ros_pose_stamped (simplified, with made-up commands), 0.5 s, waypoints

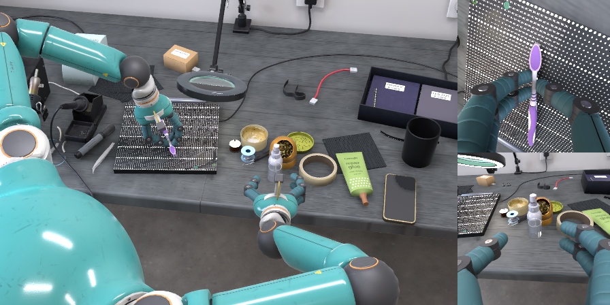R 564 46 99, 61 73 -31, 76 -65 -1, 65, tips 0 -42 146, 12 40 147, -12 41 147. L 483 355 38, 26 -9 -96, -91 31 -28, 1, tips 0 10 145, 12 -8 147, -12 -8 147. Camera -159 -754 1224, 43 58 -69, 80 -60 0
right_pose: {position: {x: 0.5636, y: 0.0457, z: 0.0986}, orientation: {x: -0.735, y: -0.339, z: -0.531, w: 0.250}}
right_gripper: {position: 0.0649}
right_thumb: {thumb_x: 0.0000, thumb_y: -0.0415, thumb_z: 0.1459}
right_index: {index_x: 0.0115, index_y: 0.0404, index_z: 0.1469}
right_middle: {middle_x: -0.0115, middle_y: 0.0406, middle_z: 0.1469}
left_pose: {position: {x: 0.4831, y: 0.3554, z: 0.0384}, orientation: {x: -0.575, y: 0.806, z: -0.113, w: 0.081}}
left_gripper: {position: 0.0008}
left_thumb: {thumb_x: 0.0000, thumb_y: 0.0098, thumb_z: 0.1453}
left_index: {index_x: 0.0115, index_y: -0.0081, index_z: 0.1465}
left_middle: {middle_x: -0.0115, middle_y: -0.0082, middle_z: 0.1466}

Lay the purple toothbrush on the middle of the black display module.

right_pose: {position: {x: 0.5635, y: 0.0457, z: 0.0987}, orientation: {x: -0.735, y: -0.339, z: -0.531, w: 0.250}}
right_gripper: {position: 0.0655}
right_index: {index_x: 0.0115, index_y: 0.0408, index_z: 0.1469}
right_middle: {middle_x: -0.0115, middle_y: 0.0410, middle_z: 0.1469}
left_pose: {position: {x: 0.4850, y: 0.3554, z: 0.0349}, orientation: {x: -0.574, y: 0.807, z: -0.113, w: 0.084}}
left_gripper: {position: 0.0000}
left_thumb: {thumb_x: 0.0000, thumb_y: 0.0008, thumb_z: 0.1417}
left_index: {index_x: 0.0115, index_y: -0.0008, index_z: 0.1436}
left_middle: {middle_x: -0.0115, middle_y: -0.0009, middle_z: 0.1437}
